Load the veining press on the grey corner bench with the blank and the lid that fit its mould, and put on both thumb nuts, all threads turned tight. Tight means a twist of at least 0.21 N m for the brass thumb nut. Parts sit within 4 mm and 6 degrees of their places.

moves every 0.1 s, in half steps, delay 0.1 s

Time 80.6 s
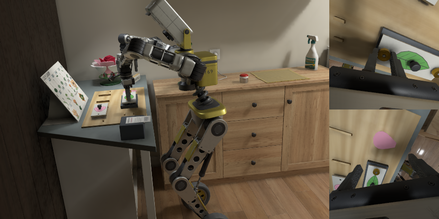C520 R433627777500600500582500557110e479593829 L437650712500600500499500600029e462569649

L500500500500622500500
L500500498500620500500
L500500498500620500500
L500500498500622500500
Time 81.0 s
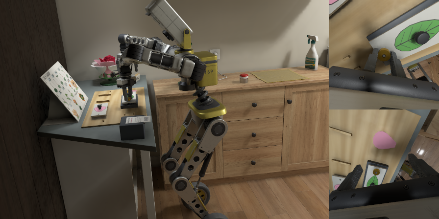C520 R433627778500600500582500557110e479593829 L437650712500600500577500564029e460575646

L500500498500622500500
L500500498500622500500
L500500498500622500500e497514495
L498500498500620500500
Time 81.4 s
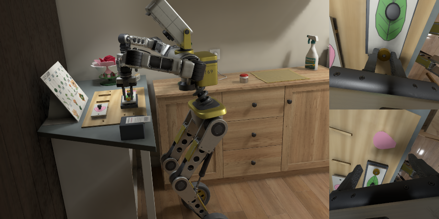C520 R433627777500600500582500557110e479593829 L437650712500600500598500479029e459580644

L498500498500620500500
L498500498500622500500
L498500498500622502500
L498500498500622502500
